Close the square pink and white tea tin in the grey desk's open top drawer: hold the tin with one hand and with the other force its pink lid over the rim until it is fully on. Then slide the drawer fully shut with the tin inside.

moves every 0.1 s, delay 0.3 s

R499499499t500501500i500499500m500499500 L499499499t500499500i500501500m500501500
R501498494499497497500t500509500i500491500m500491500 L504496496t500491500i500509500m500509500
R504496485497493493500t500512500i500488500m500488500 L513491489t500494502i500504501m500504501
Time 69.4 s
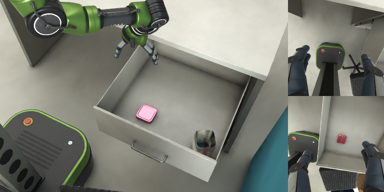C555 R490726449502600502599498483126t500425646i512574647m488574647e432640411 L405717501506600502591496459126t500575645i512426647m488426647e319642456

R509493473495488486500t500508500i500495500m500495500 L525484481500501501500t500484504i500512503m500512503
R513490460493483480500t500509502i500494501m500494501 L537477472499501502500t500497499i500504499m500504499
R516488452493480475500t500502500i500498500m500498500 L544473466499502503500t500500498i500502499m500502499
R517487447493478473500t500511501i500491501m500491501 L549470463t500503497i500500498m500500498
R517484444494477473500t500523501i500482502m500482502 L550469461499502502500t500495501i500504501m500504501
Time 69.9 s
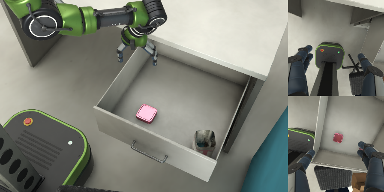C555 R493725442514599498599486494110t500437646i512564647m488564647e427641409 L412714497505600502591497458108t500562648i512437649m488437649e321642457

R517480442495477474500t500502500i500498500m500498500 L551468461499501502500t500480502i500515502m500515502
R516473440496478478500t500491498i500506498m500506498 L551468461499501502500t500494501i500504501m500504501
R514467440495479482500 L550468462499501502500t500489501i500509501m500509501
R512461441494480486500 L550467462t500511498i500492498m500492498
R511458443493481490500 L550466462500502501500
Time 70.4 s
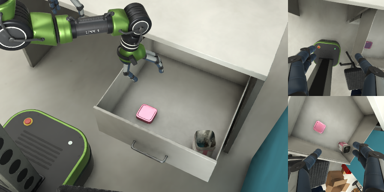C555 R501718421546589502586455523092t500446647i512555648m488555648e409642402 L431702482501600501590500456090t500553648i512445649m488445649e333641461

R509454444493482494500 L549466461t500511498
R508451446492484497500t500499500 L549465462502502500500
R506449448490485499500 L548465461502501499500
R505447449488485500500 L548464462503501499500
R504446451487486501500 L547463462504501498500
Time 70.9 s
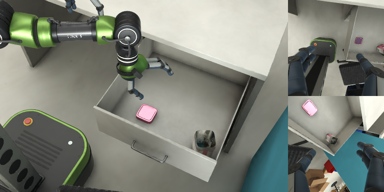C555 R506702399556582509570447548106t500438645i512561646m488561646e401641404 L451690468499600502589502454108t500563646i512438647m488438647e350636460

R503445452487486501500 L547462462504501497500
R503444453486486501500 L546462462505500496500
R502444454485486501500 L546461462505500496500
R502444454485486501500 L546461462506500496500
R502444454484486500500 L545460462506500495500
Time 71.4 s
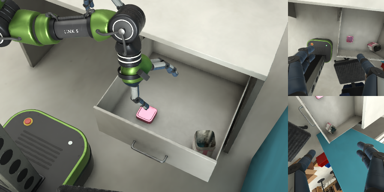C555 R508681380554584507559457568106t500438646i512561646m488561646e405642406 L470676453501600507589502454109t500564646i512438647m488438647e367627456

R502444454484486499500 L545460462507500495500
R501444454484485499500 L545460463507500495500
R501448458486486498500 L541463466506500495500
R500456464488488498500 L535468470505501495500
R500468474491492498500 L524477479
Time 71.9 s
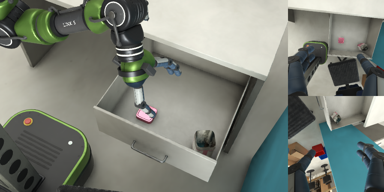C555 R509660362553585500543473586106t500438646i512561646m488561646e413642404 L488661439506599515589501454109t500564646i512438647m488438647e383614448

L512486488
L504493495501500499500
hold
hold
hold
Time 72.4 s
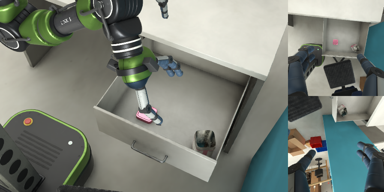C555 R510648352555584496533482593106t500438646i512561646m488561646e418642402 L498653431510598520588500453109t500564646i512438647m488438647e391604442

hold
hold
R498499499
L497498499
hold
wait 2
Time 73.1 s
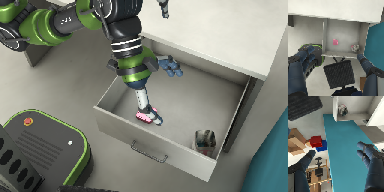C555 R510648352555583496533483593106t500438646i512561646m488561646e418642402 L499652431510597520588500453109t500564646i512438647m488438647e392604442

R498499499
R498500499 L498500500
R498503500e501505499 L498504500e501503500
R498509500e501510499 L498509500e501509500
R498515500e502517499 L498515500e501515500
R499521500e502523499 L499521500e501521500
R499527500e501527499 L499527499e501525500
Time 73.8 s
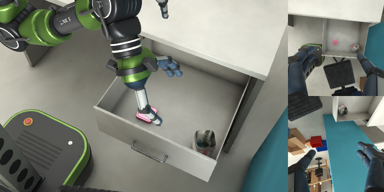C555 R510649352555583496533483593106t500438646i512561646m488561646e417643402 L498653431510597520588500453109t500564646i512438647m488438647e391605442

R499532500e499529500 L499532499e501528500
R499534499e498530501 L499534499e501529500
R498534499e499530501 L498533500e501529500
R498531499e500530500 L498531500e501529500
R498530500e501530500 L498530500e501529500
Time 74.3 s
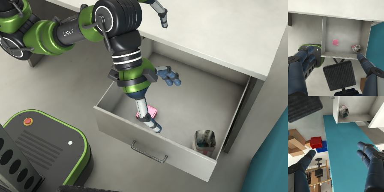C555 R510660352555583496533483593106t500438646i512561646m488561646e417653402 L498664431510597520588500453109t500564646i512438647m488438647e391615442

R499529500e501530499 L498529500e501529500
R499529500e501530499 L498530499e501528500
R499528500e502529499 L499528499e501528500
R499529499e501529499 L499529499e501528500
R498529499e501529500 L499529500e501528500
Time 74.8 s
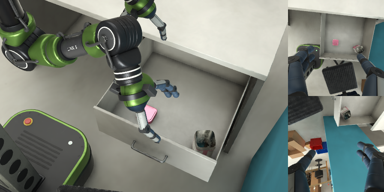C555 R510672352555583496533483593106t500438646i512561646m488561646e417665403 L498677431510597520588500453109t500564646i512438647m488438647e391627442

R498529499e501529499 L498528500e501528500
R498529500e501529500 L498528500e501528500
R499527500e502529499 L498527500e501528500
R499528500e502529499 L499528500e501528500
R499527500e502529499 L499528500e501528500
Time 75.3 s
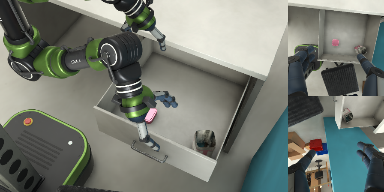C555 R510684352555584496533483593106t500438646i512561646m488561646e417676403 L498688431510597520588500453109t500564646i512438647m488438647e391638442

R499528500e501529499 L499528499e501528500
R499528500e501529500 L499528499e501528500
R498529499e501529500 L498528499e501528500
R498528499e501529499 L498528500e501528500
R498528499e501529499 L498528500e501528500
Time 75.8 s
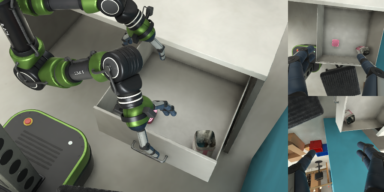C555 R510695352555583496533483593106t500438646i512561646m488561646e417688403 L498699431510597520588500453109t500564646i512438647m488438647e391650442

R499528500e501529499 L499528500e501528500
R499527500e502529499 L499527500e501528500
R499524500e504529498 L499524500e501528500
R499519500e504526498 L499519500e501524500
R499513500e504518498 L499512499e501517500
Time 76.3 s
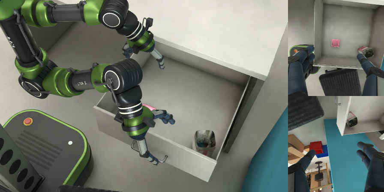C555 R510706352555583496533483593106t500438646i512561646m488561646e417699403 L498711431510597520588500453109t500564646i512438647m488438647e391661442

L499506499
hold
hold
L498500500
hold
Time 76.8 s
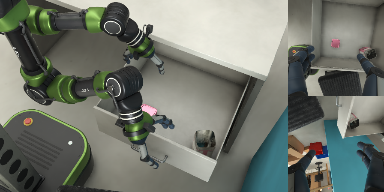C555 R510711352555583496533483593106t500438646i512561646m488561646e418706402 L498716431510597520588500453109t500564646i512438647m488438647e392668442

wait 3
R499502499 L499503500
R499507499e501507500 L499507500e501507500
R499513499e501514499 L499513499e501513500
R498520500e501522499 L498519499e501521500
R499525500e501526500 L499525499e500525500
R499530500e499528500 L499530500e500528500
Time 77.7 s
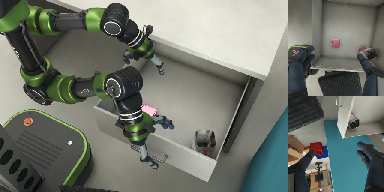C555 R510713352555583496533483593106t500438646i512561646m488561646e417708402 L498717431510597520588500453109t500564646i512438647m488438647e392669442

R499534500e498529501 L499534500e500529500
R499534500e498529501 L499534500e500529500
R499532500e499529500 L498532500e500529500
R499529500e500529500 L498529500e500528500
R499529499e500529500 L499529500e500528500
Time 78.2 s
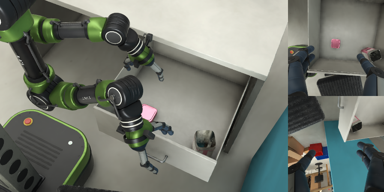C555 R510724352555583496533483593106t500438646i512561646m488561646e417718402 L498728431510597520588500453109t500564646i512438647m488438647e391680442

R498528499e501529499 L499527500e501528500
R498528499e501530499 L499528500e501528500
R499529500e501530500 L499529499e501529500
R499530500e501530500 L499530499e501529500
R499529500e501530499 L499529499e501529500
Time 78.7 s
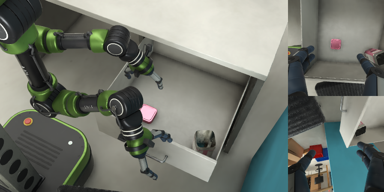C555 R509736352555583496533483593106t500438646i512561646m488561646e417730403 L498740431510597520588500453109t500564646i512438647m488438647e391692442

R499529500e501530499 L499529500e500529500
R499529500e501530499 L499529500e500529500
R499529500e501530500 L499529500e500529500
R499529500e501530500 L499529500e500529500
R499529499e501530499 L499529500e500529500
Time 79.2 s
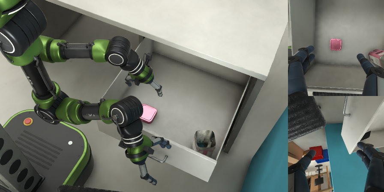C555 R509747352555583496533483593106t500438646i512561646m488561646e417742403 L498752431510597520588500453109t500564646i512438647m488438647e391703442

R499529499e501530500 L499529500e500529500
R499528499e502530499 L499528500e500529500
R499529500e501530499 L499529500e500529500
R499529500e501530500 L499529499e500529500
R499529500e501530500 L499529499e500529500
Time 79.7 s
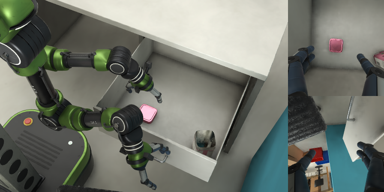C555 R509759352555583496533483593106t500438646i512561646m488561646e417753403 L498764431510597520588500453109t500564646i512438647m488438647e391715442

R499528500e501530499 L499527499e500529500
R499525500e503530499 L499524500e501529500
R499520500e504527498 L499520500e501526500
R499514500e504520498 L499514500e501519500
R499508500 L499508500
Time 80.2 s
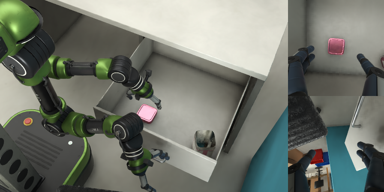C555 R509770352555583496533483593106t500438646i512561646m488561646e417765402 L498775431510597520588500453109t500564646i512438647m488438647e392727442

hold
hold
hold
hold
hold
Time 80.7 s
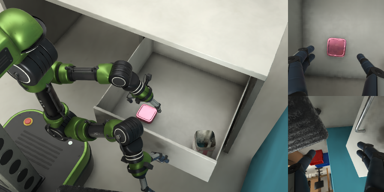C555 R509775352555583496533483593106t500438646i512561646m488561646e418770402 L498780431510597520588500453109t500564646i512438647m488438647e392732442

Rt500501500i500498500m500498500 L501512500i500501500m500501500
Rt500510501i500492501m500492501 L503524500t500491501i500507501m500507501
Rt500503500i500496500m500496500 L505536501t500497500i500503500m500503500
Rt500510501i500492501m500492501 L506541501t500492501i500507501m500507501
Rt500499500i500501500m500501500 L505539502t500480501i500516501m500516501
L503532501t500501499i500499499m500499499
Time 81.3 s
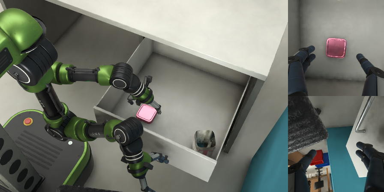C555 R509775352555583496533483593096t500443646i512556647m488556647e418770402 L499785431510597520588500453100t500559646i512442647m488442647e393730442

Rt500496499 L500524501i500495499m500495499
L498517501
hold
hold
hold
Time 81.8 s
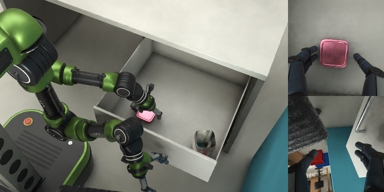C555 R509775352555583496533483593097t500442646i512557647m488557647e418770402 L501798431510597520589500453098t500558646i512443647m488443647e396726442

hold
L498501500m500499500
L498502500
L498504500
L498506500m500498500
L499499500
hold
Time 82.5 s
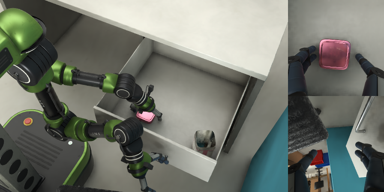C555 R509775352555583496533483593098t500442645i512557647m488557647e418770402 L500799432510597520588500453101t500560645i512442647m488442647e396725442

hold
hold
hold
hold
Lt500497500i500502500m500502500
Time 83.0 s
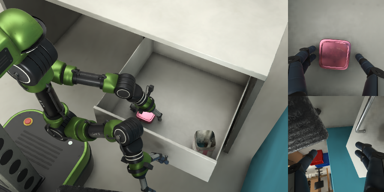C555 R509775352555584496533483593098t500442645i512557647m488557647e418770402 L500799432510597520588501453101t500560645i512442647m488440646e396725442

L498499500t500488500i500511500m500511500
L498499500500500499500t500487500i500512500m500512500
Lt500488500i500512500m500512500
Lt500488500i500512500m500513500
Lt500500501i500499500m500513500
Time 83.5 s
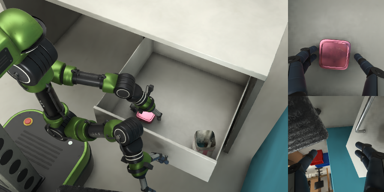C555 R509775352555583496533483593098t500442645i512557647m488557647e418770402 L500799432510597520588500453085t500551645i512449647m488447646e395726442

Lt500496500i500503500m500503500
Lt500482498i500513499m500511500
Lt500467494i500523498m500520499
Lt500462491i500528496m500527497
Lt500464491i500529496
Lt500464491i500531495m500530496
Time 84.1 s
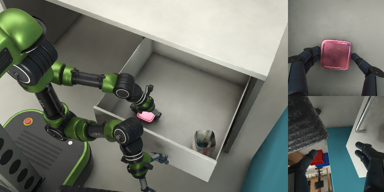C555 R509775352555583496533483593098t500442645i512557647m488557647e418770402 L500799432511597520589500453076t500546645i512453646m488452646e395727442

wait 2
R499498500 L499499500
R499495500e501496500 L499495500e501494500
R499489500e501490500 L499490500e501488500
R499482500e500482500 L500482500e501481500
R499475500e501477500 L499475500e501476500
R499469500e503473499 L499468500e500474500
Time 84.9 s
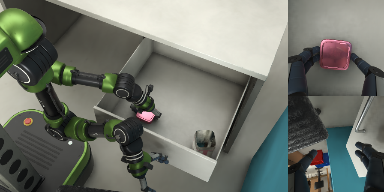C555 R509774352555584496533483593098t500442645i512557647m488557647e418769402 L500798432511597520589500453075t500544645i512453646m488452646e395726442

R499466499e504472498 L499465500e499473500
R499467499e503472499 L499466500e500472500
R499469499e502472499 L499469499e501471500
R499470500e501472499 L499470499e501471500
R499472500e501472500 L498472499e501471500
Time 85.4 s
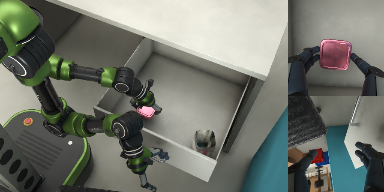C555 R509763352555583496533483593098t500442645i512557647m488557647e418759402 L500787432511597520589500453075t500544645i512453646m488452646e395717442

R499471500e501472500 L498471500e501471500
R499472500e500471500 L498472500e501470500
R499471500e500471500 L499471500e501469500
R499471500e501471500 L499470500e501469500
R499470500e501471500 L499469500e501470500
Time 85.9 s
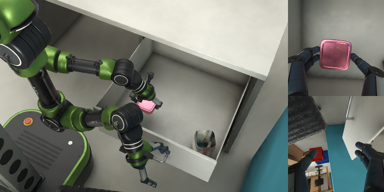C555 R509752352555583496533483593098t500442645i512557647m488557647e419749402 L500776432511597520589500453075t500544645i512453646m488452646e394706442

R499470500e501471500 L499469500e501470500
R499471499e501471500 L498471500e501469500
R499471499e500471500 L498471500e501469500
R499471499e501471500 L499470500e501469500
R499471500e501471500 L499470500e501469500
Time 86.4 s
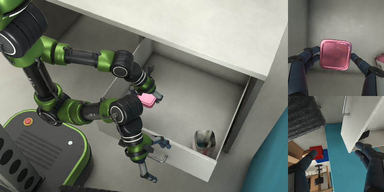C555 R509741352555583496533483593098t500442645i512557647m488557647e419737402 L500764432511597520589500453075t500544645i512453646m488452646e394695442

R499471500e501471500 L499470500e502469500
R499473500e499471500 L498473500e502468500
R499478500e497472501 L498478499e503467499
R499485500e497480501 L498485499e503475499
L499491499
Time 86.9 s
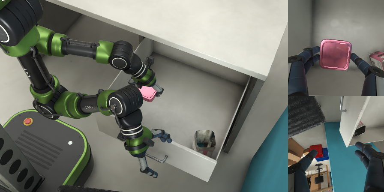C555 R509729352555584496533483593098t500442645i512557647m488557647e418726402 L500753432511597520589500453075t500544645i512453646m488452646e395683442

hold
hold
hold
R505502510499500500500 L496490506500504500500
R512508521498500500500 L492481513500509500500
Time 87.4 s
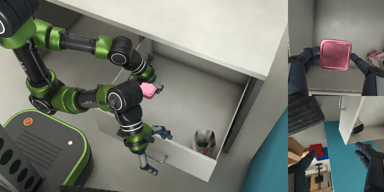C555 R509726352555584496533483593098t500442645i512557647m488557647e417721402 L500750432511597520589500453075t500544645i512453646m488452646e395678442

R522515538497500499500 L487469522500516499500
R529520549496500499500 L483461529500521499500
R533523557495499499500 L481457532500524499500
R535526560494499499500 L482456532500526500500
R536529559494499498500 L483459531500526500500
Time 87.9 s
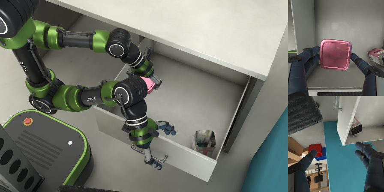C555 R515730361555583494533485593098t500442645i512557647m488557647e417721403 L498743437514597518582499442075t500544645i512453646m488452646e390686446

R536533557493499497500 L485461530500526501500
R535539553493499495500 L486464529500526501500
R534546549492499493500 L487465528500526501500
R531554541491498491500 L487466527500526501500
R528558533491497489500 L488468526500526501500
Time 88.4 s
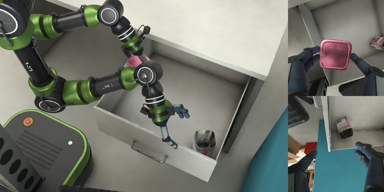C555 R530742383557581486533493594098t500442645i512557647m488557647e421721404 L492727449520597513557499418075t500544645i512453646m488452646e386691455

R523554525491497489500 L490471523501523501500
R518546519493498491500 L492477519501518501500
R511530511496498494500 L494485512500512501500
L496491507500506501500
R501505502
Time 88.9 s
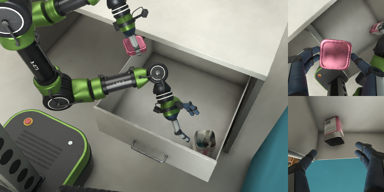C555 R541763396567571478530501595098t500442645i512557647m488557647e425720406 L488716458522597507528500404075t500544645i512453646m488452646e388687462

R499501500500500499500
R499500500
hold
hold
R501510495500501499500
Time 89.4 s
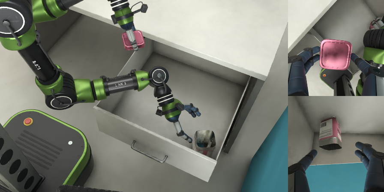C555 R543767398569569478529502596098t500442645i512557647m488557647e426720406 L487714460522597505523500403075t500544645i512453646m488452646e389686464

R504522489500501498500
R507539482499502496500
R510550478499501495500
R512552479500497494500
R514547483500492495500
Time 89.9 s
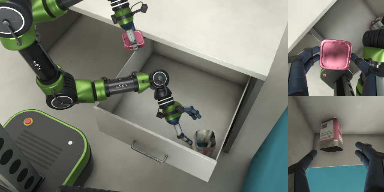C555 R544773395570567477531502595098t500442645i512557647m488557647e427720406 L487714460522597505523500403075t500544645i512453646m488452646e389686464

R514538488500487496500
R513528493500484497500
R510520496500485498500
R507513498500487498500
R505507499
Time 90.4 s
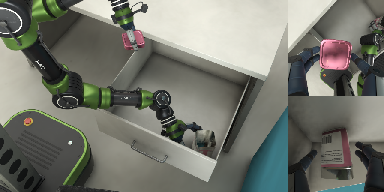C555 R550791389576563483521501598098t500442645i512557647m488557647e433719406 L487714460522597505523500403075t500544645i512453646m488452646e389686464

R502503500
hold
R499499500500499500500
hold
hold
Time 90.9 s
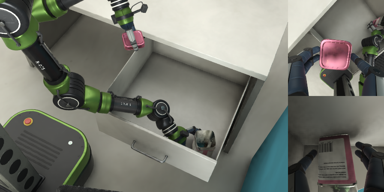C555 R552794389578561492510500600098t500442645i512557647m488557647e434719405 L487714460522597505523500403075t500544645i512453646m488452646e389686464

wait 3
Rt500509500i500492500m500492500
Rt500512500i500489500m500489500
Rt500512500i500489500m500489500
Rt500512500i500489500m500489500
Rt500512500i500488500m500488500
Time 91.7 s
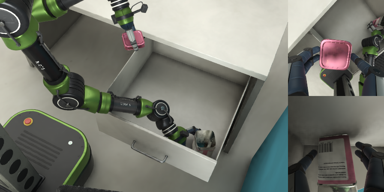C555 R552794389578562493509500600091t500446645i512554647m488554647e434719405 L487714460522597505523500403075t500544645i512453646m488452646e389686464

Rt500501500i500494500m500494500
Rt500512498i500492499m500491499
Rt500525495i500483498m500481498
Rt500536490i500475495m500474495
Rt500534491m500473495
